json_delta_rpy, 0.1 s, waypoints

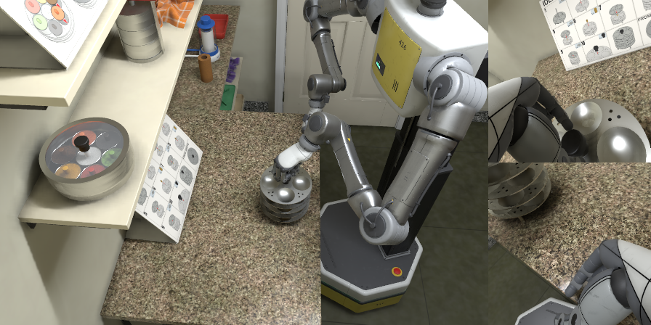R 246 -127 910, -42 55 -72, 88 5 -47, 13, tips 15 30 134, 16 72 136, 7 47 80, -11 44 71. L 461 82 1036, 0 -1 -100, -98 -19 1, 23, tips 14 -23 134, 17 -78 135, 7 -47 80, -10 -43 72. Base. Camera 746 899 2141, -11 -63 -77, -97 22 -4

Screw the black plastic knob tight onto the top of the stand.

{"right": {"position": {"x": 0.5, "y": 1.1, "z": -0.2}, "rotation": {"roll": 0.1, "pitch": -0.3, "yaw": 0.7}, "thumb": {"thumb_x": 0.3, "thumb_y": -0.4, "thumb_z": 0.0}, "index": {"index_x": -0.2, "index_y": -0.4, "index_z": -0.1}, "middle": {"middle_x": -0.1, "middle_y": -0.4, "middle_z": -0.3}, "ring": {"ring_x": 0.0, "ring_y": 0.0, "ring_z": 0.1}}, "left": {"position": {"x": -0.1, "y": 1.6, "z": -0.8}, "rotation": {"roll": 0.6, "pitch": -0.2, "yaw": 0.7}, "grip": 0.23, "thumb": {"thumb_x": -0.4, "thumb_y": 0.1, "thumb_z": 0.0}, "index": {"index_x": -0.6, "index_y": -0.1, "index_z": 0.0}, "middle": {"middle_x": 0.0, "middle_y": -0.1, "middle_z": 0.2}, "ring": {"ring_x": 0.0, "ring_y": 0.1, "ring_z": 0.0}}, "base": {"forward": 0.0, "left": -0.5, "turn_left": 0.0}}
